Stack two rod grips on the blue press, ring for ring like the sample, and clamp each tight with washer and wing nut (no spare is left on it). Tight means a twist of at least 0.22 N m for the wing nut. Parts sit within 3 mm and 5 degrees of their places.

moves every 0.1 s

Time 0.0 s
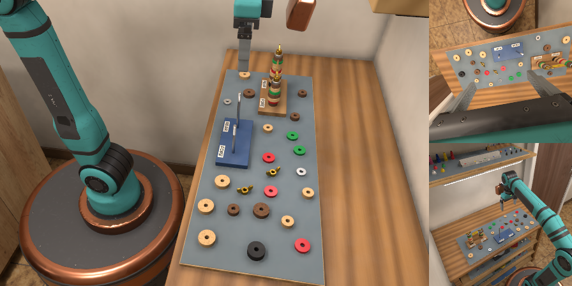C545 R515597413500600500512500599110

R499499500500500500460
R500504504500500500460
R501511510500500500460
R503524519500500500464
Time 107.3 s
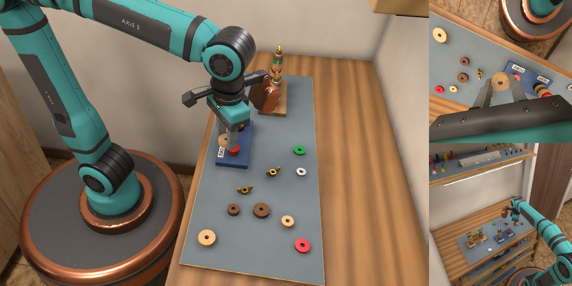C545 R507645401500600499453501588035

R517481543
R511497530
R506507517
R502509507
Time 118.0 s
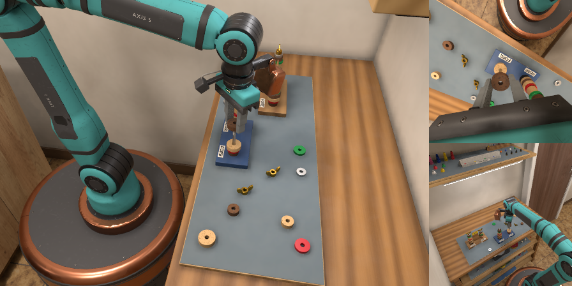C545 R512647412500600500446500584035

R499533500
R499538500
R499534500
R499526500
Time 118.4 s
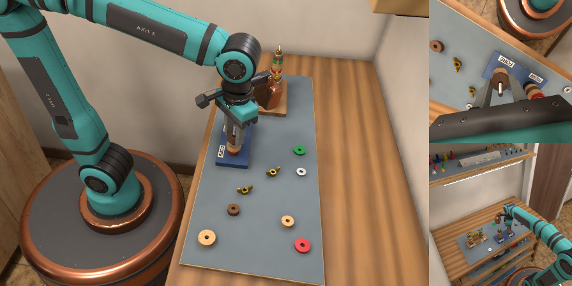C545 R512658412500600500446500584035

R499515500
R499507500500500499514
R500502500500500499512
hold
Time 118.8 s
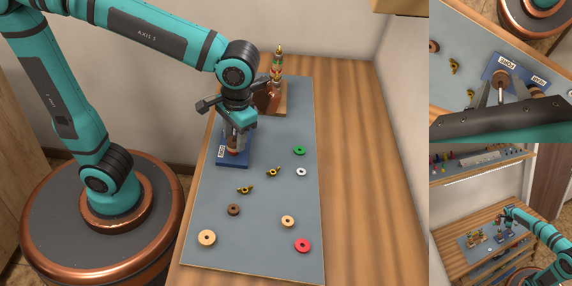C545 R512661412500600500446500584047

R499500501500500500500
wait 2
R499499500
R499497500
R500489500
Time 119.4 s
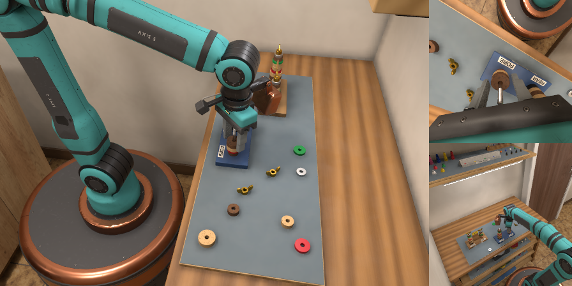C545 R512661412500600500446500584047

R503482500
R519482502
R537488504
R555496506
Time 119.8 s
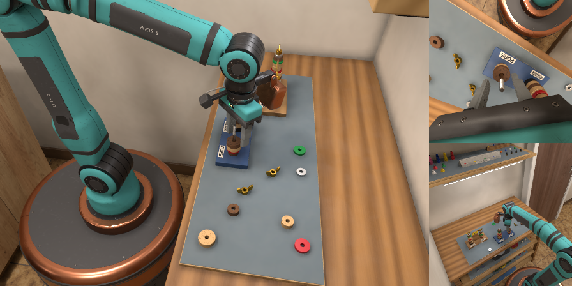C545 R516657412500600500446500584047

R565500507500500500497
R569501508500500500507
R570502508
R570503508
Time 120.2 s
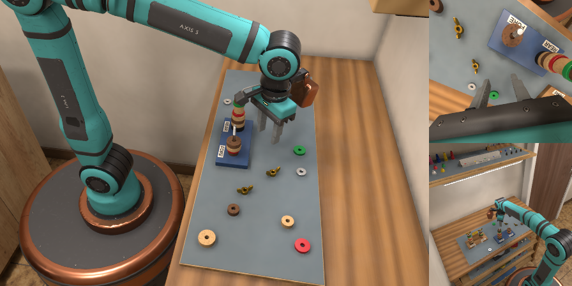C545 R536657414499600500446500584044

R566506507
R554513506
R539520505
R522523503
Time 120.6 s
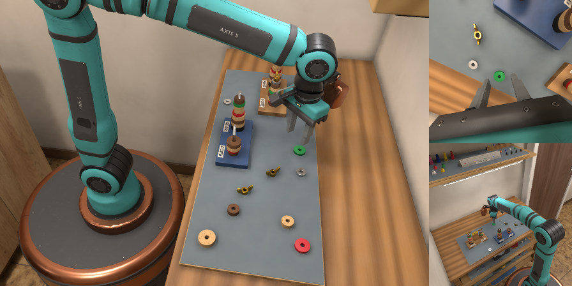C545 R555660416499600500446500584044

R510520502
R503513501
hold
hold
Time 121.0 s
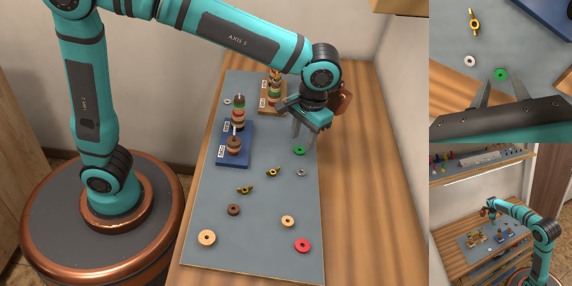C545 R557666417500600500446500584044

hold
R499499500
hold
R499500500
R499507500
R499515500
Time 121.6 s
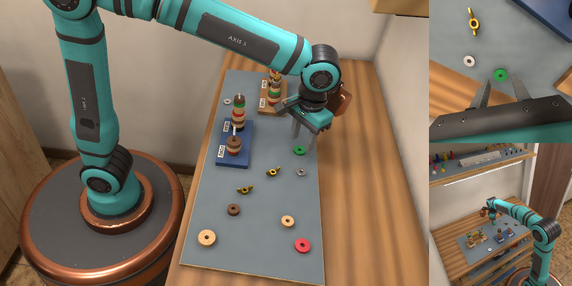C545 R557667417500600500446500584044

R499519500
R499519500
R499513500
R499508500
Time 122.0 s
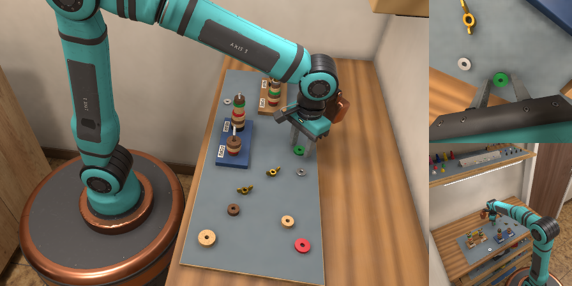C545 R557673417500600500446500584044

hold
hold
hold
R499499500500500500479
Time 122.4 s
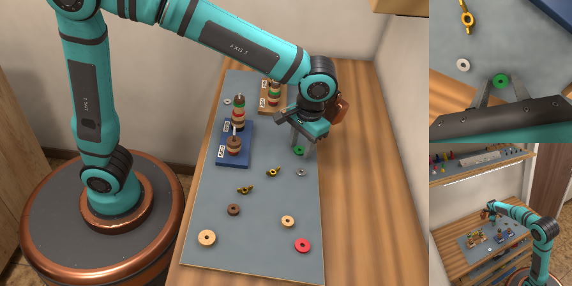C545 R557673417500600500446500584044

hold
hold
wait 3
R497491501
R493482500
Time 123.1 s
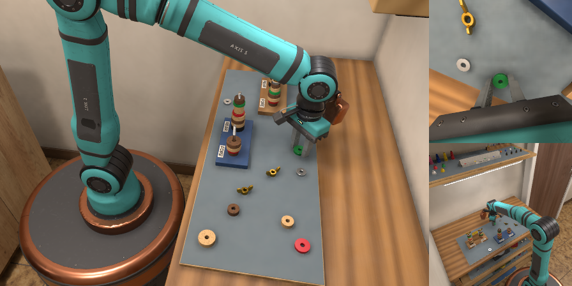C545 R557673416500600500446500584032

R481473499
R468467497
R456463496
R449460495
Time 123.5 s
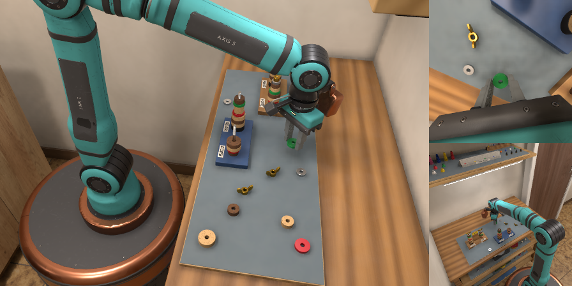C545 R550664416500600500446500584032

R446458494
R445457494
R444457494
R444458495
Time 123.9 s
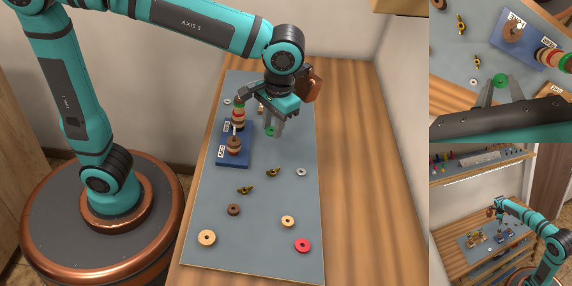C545 R534652414500600500446500584032

R445459494
R447463495
R455476496
R464492497
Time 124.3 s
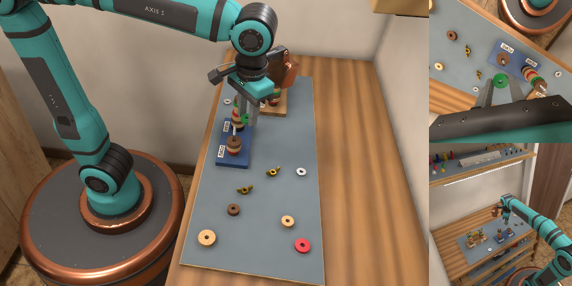C545 R517640412500600500446500584032

R477505498
R488511499
R495509499
R498505500
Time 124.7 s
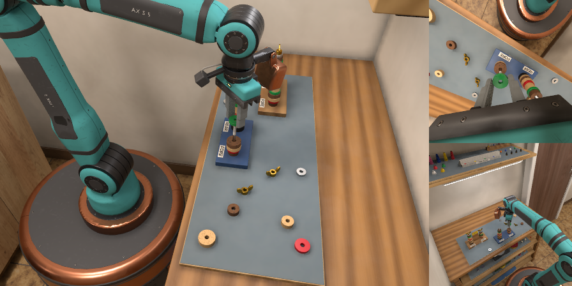C545 R512643412500600500446500584032

hold
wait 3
R499500500
R499501500
R499503500
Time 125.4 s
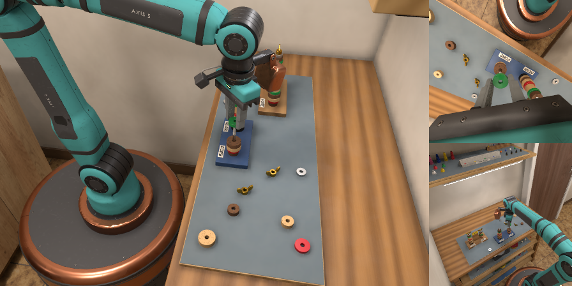C545 R512643412500600500446500584032

R499505500
R499506500
R499506500
hold
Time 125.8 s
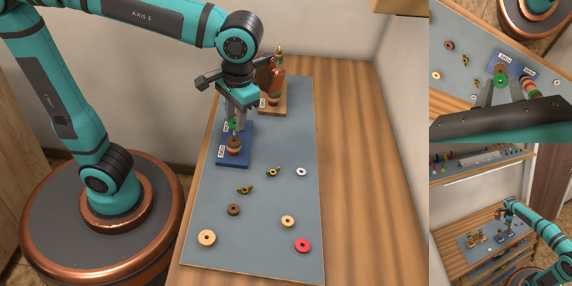C545 R512645412500600500446500584032

hold
hold
hold
R499507500
R499516500
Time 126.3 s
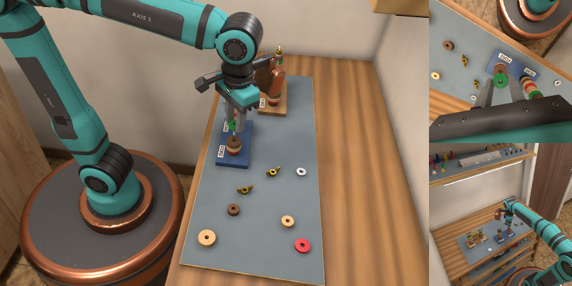C545 R512646412500600500446500584032

R499526500
R499531500
R499527500
R499520500
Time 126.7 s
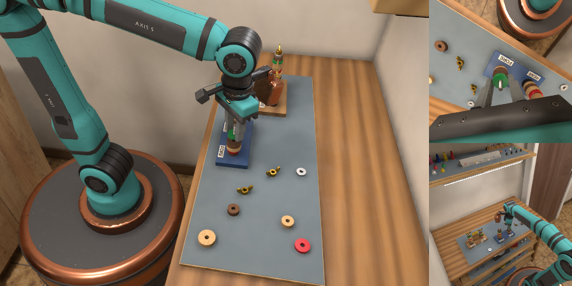C545 R512655412500600500446500584032

R499511500
R499505500500500499515
R499502500500500500511
hold
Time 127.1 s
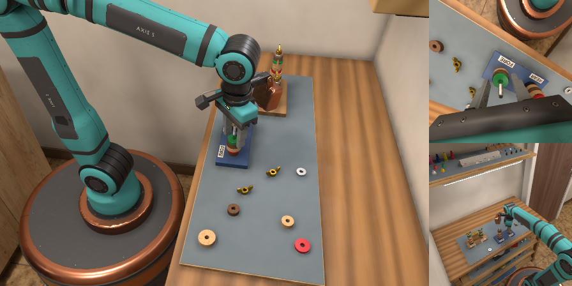C545 R512658412500600500446500584044

R499500501500500500500
hold
hold
R499499500
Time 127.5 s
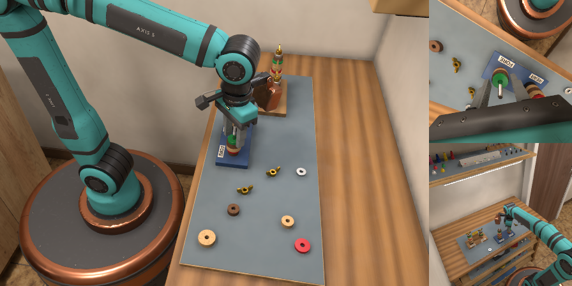C545 R512658412500600500446500584043

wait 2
R499488500
R499475500
R500457500
R501446497
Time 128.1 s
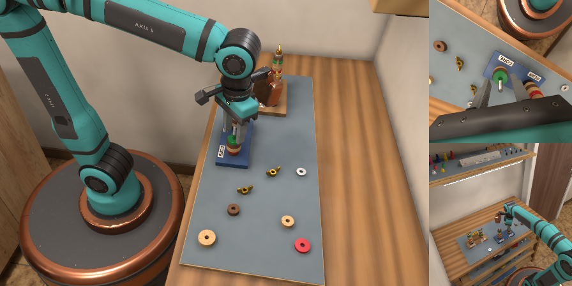C545 R512653412500600500446500584043

R509449483
R518463467500500500497
R526487451500500500507
R531509443500500500514
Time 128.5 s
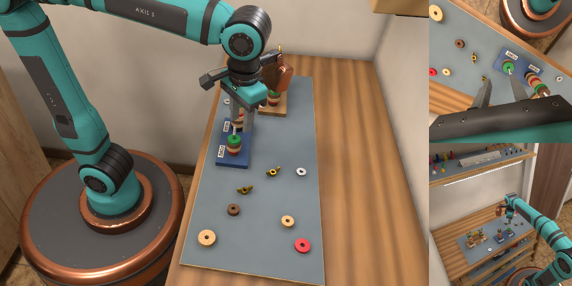C545 R516640405500600501446500584040

R532523439
R533530438499500500486
R533532437
R533534437
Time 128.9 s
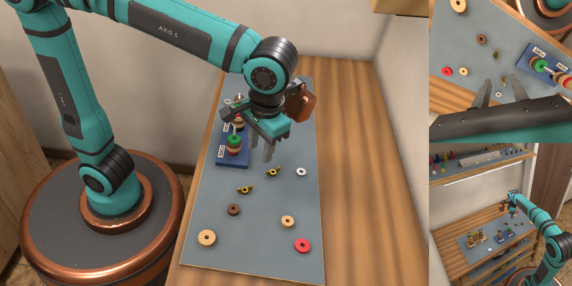C545 R526647386500600501446499584040

R533534438
R532533440
R529531446
R524528455
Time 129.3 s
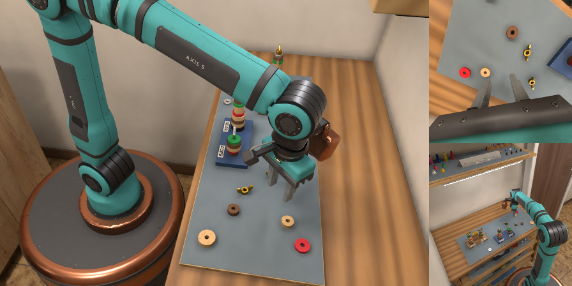C545 R536658367500600501446499584040

R515525470
R508521485
R502514495
hold
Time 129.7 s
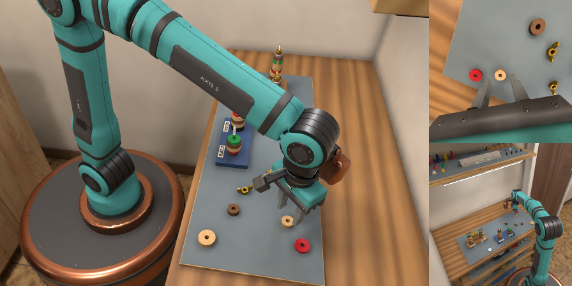C545 R540665360500600500446500584040

hold
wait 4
R500499501
hold
hold
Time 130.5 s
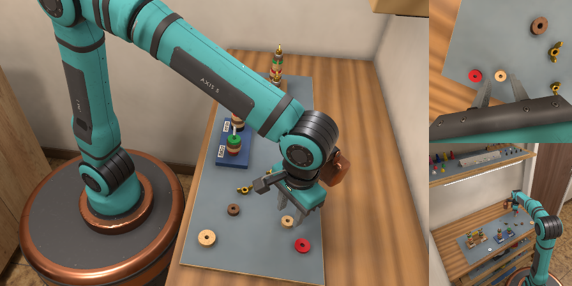C545 R540666360500600500446500584040

R500507501
R499514501
R499519501
R499519501
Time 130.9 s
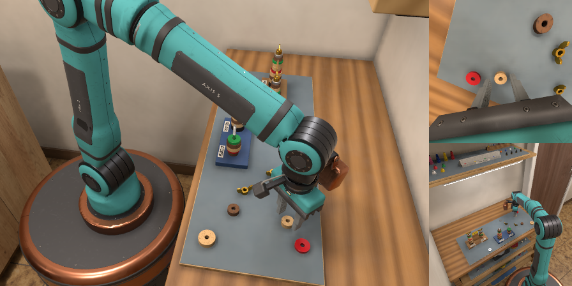C545 R540670360500600500446500584040

R499513501
R500508501
hold
hold
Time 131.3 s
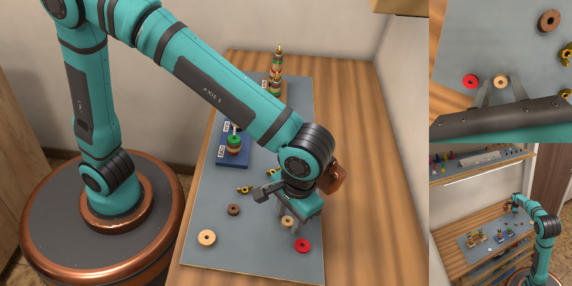C545 R541673360500600500446500584040

hold
R499499501500500500479
hold
hold
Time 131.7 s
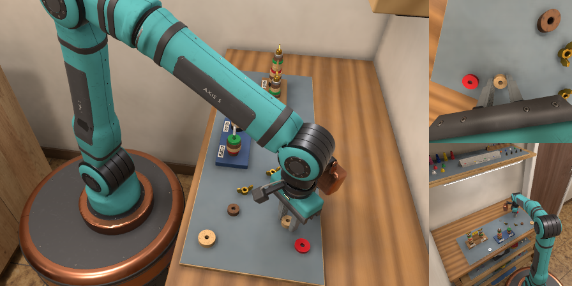C545 R541673360500600500446500584026

hold
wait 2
R497489504500500500490
R494480510
R486470524
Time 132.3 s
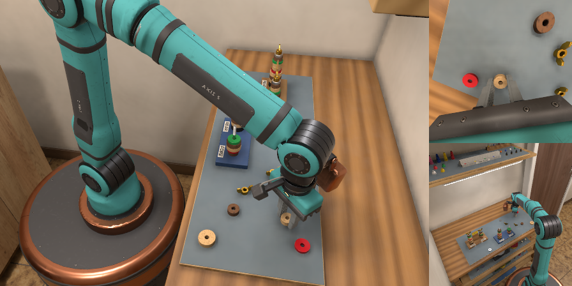C545 R540670361500600500446500584026

R479466538
R472463550
R469461557
R467460559
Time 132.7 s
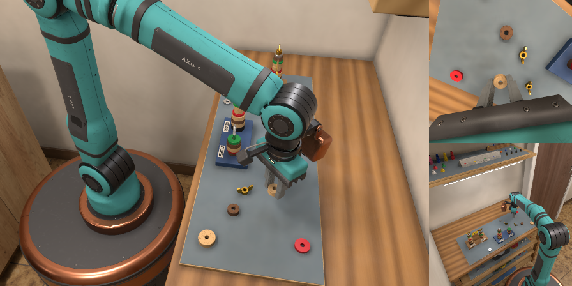C545 R532660375500600500446501584026

R466460561
R466460561
R466459561
R467460560
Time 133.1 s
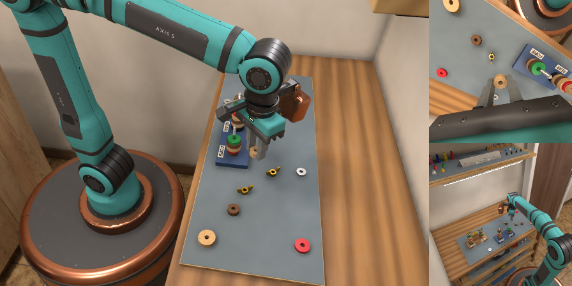C545 R522648394500600499446501584026

R467462559
R470474552
R475487544
R483502529
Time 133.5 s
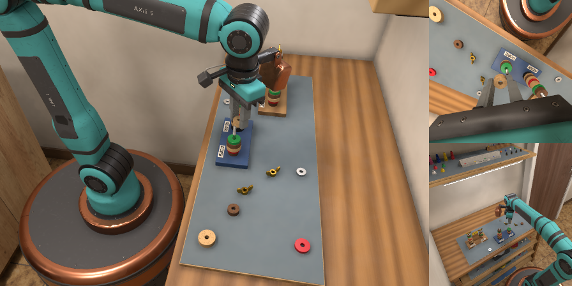C545 R513640409500600499446501584026

R491510516
R496511506
hold
hold
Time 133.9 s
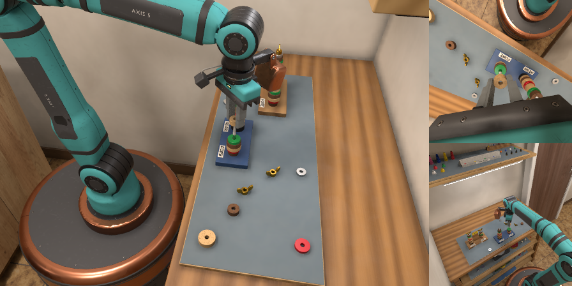C545 R512643412500600500446500584026

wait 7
R499500500
R499502500
R500504500
R500505500
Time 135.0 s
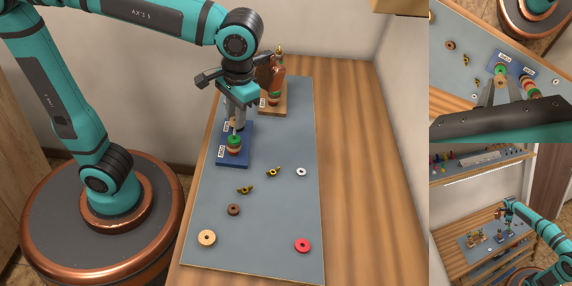C545 R512644412500600500446500584026

R500506500
R499505500
hold
hold
